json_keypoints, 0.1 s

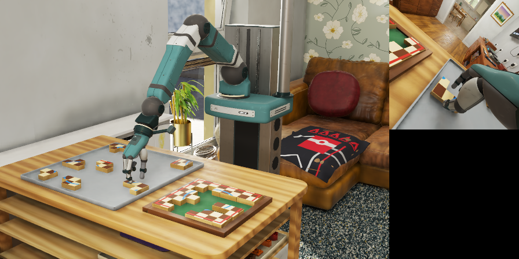R 712 32 44, 0 5 -100, 100 -4 0, 21, tips 15 22 125, 15 72 125, 6 43 74. Base. Camera 1786 1024 610, -79 -56 -27, -58 82 0
{"arm": {"points": [711.7, 26.3, 163.8, 691.3, 32.5, 43.9, 732.3, 30.9, 43.9], "thumb": [15.1, 21.8, 124.7], "index": [15.4, 72.1, 125.0], "middle": [6.3, 43.5, 74.2]}, "base": [0.0, 0.0, 0.000]}

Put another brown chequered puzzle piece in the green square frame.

{"arm": {"points": [711.8, 26.4, 149.8, 691.2, 32.5, 29.9, 732.3, 30.9, 29.9], "thumb": [15.0, 21.6, 124.7], "index": [15.6, 72.0, 125.2], "middle": [5.5, 43.5, 74.4]}}
